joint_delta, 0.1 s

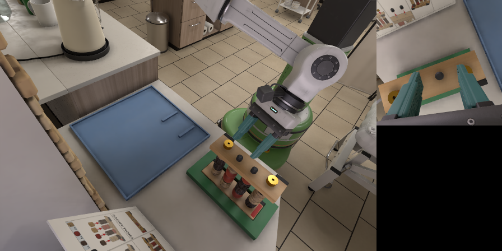R joints 5 92 -110 129 53 -89 -56, 700 333 962, 49 6 -87, 10 -99 -1, 53. Torso joints 432. Base. Camera 1004 497 1366, -38 -52 -77, -88 47 11

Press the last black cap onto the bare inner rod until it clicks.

R521527533562537471521517 B500500500
